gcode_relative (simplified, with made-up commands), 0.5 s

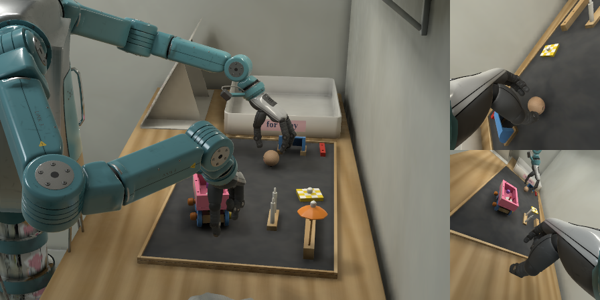R 433 -279 132, 0 0 -100, 57 82 0, 39, tips 15 9 124, 15 84 126, 6 44 74. L 631 265 71, 0 0 -100, -86 51 0, 51, tips 15 -14 124, 24 -80 126, 7 -80 125. Base. Camera 251 -1559 791, 13 92 -37, 99 -13 1

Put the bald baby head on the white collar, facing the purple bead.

T1 G91 G1 X0.0 Y0.0 Z0.0 A0.0 B0.0 C0.0 S39.6
T2 G91 G1 X0.4 Y0.0 Z-26.0 A0.2 B-0.5 C0.0 S50.7
